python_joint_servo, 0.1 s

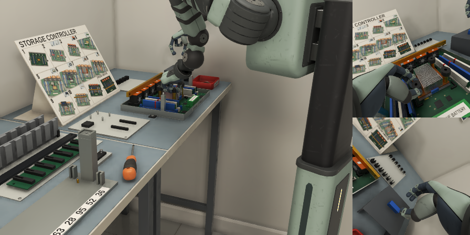R joints 118 14 1 68 -13 -16 -27, 672 -250 134, 1 0 -100, 94 35 1, 28, tips 12 19 104, 20 60 105, 5 59 105, -8 34 56. L joints 113 -5 38 116 44 44 60, 477 5 61, 21 -46 -86, -91 -41 0, 12, tips 14 -23 104, 21 -48 106, 5 -46 104, -8 -34 52. Torso joints 795. Base. Camera -434 1052 481, 61 -71 -36, -75 -66 2
right.servo_j([2.053, 0.240, 0.015, 1.184, -0.234, -0.288, -0.465])
right.gripper.move(0.028)
right.move_thumb(0.012, 0.019, 0.104)
right.move_index(0.020, 0.060, 0.105)
right.move_middle(0.005, 0.059, 0.105)
right.move_ring(-0.008, 0.034, 0.056)
left.servo_j([1.980, -0.095, 0.664, 2.024, 0.764, 0.765, 1.045])
left.gripper.move(0.012)
left.move_thumb(0.014, -0.023, 0.104)
left.move_index(0.021, -0.048, 0.106)
left.move_middle(0.005, -0.046, 0.104)
left.move_ring(-0.008, -0.034, 0.052)
torso.move(0.795)
base.move(0.000, 0.000, 0.000)

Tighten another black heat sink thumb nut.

left.servo_j([2.016, -0.018, 0.571, 2.046, 0.447, 0.778, 0.692])
left.gripper.move(0.000)
left.move_thumb(0.019, -0.063, 0.082)
left.move_index(0.015, -0.023, 0.093)
left.move_middle(0.004, -0.029, 0.094)
left.move_ring(-0.008, -0.034, 0.051)
